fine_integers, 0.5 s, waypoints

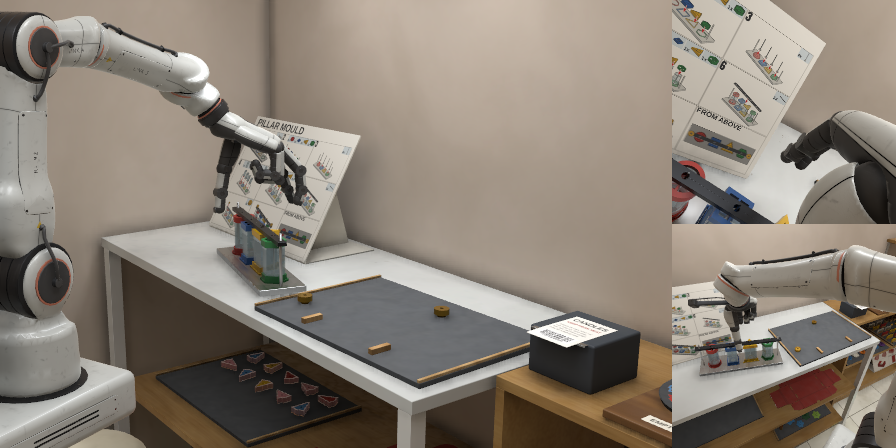R 615 -54 953, 3 -5 -100, 77 -63 5, 136, tips 21 -13 175, 33 144 179, 9 148 178, -14 57 94, -30 55 85. Base. Camera -880 -1125 1350, 84 49 -24, 51 -86 0
61484,-5429,95266,27864,13231,54,13630,2104,-1316,17538,3308,14371,17859,880,14840,17797,-1432,5745,9364,-3049,5518,8463,0,0,0

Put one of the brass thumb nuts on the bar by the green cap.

55675,-13774,97936,27593,14285,84,9134,2121,1587,17667,3392,12349,17800,875,12459,17794,-1446,5767,9315,-3001,5514,8446,0,-12,-1
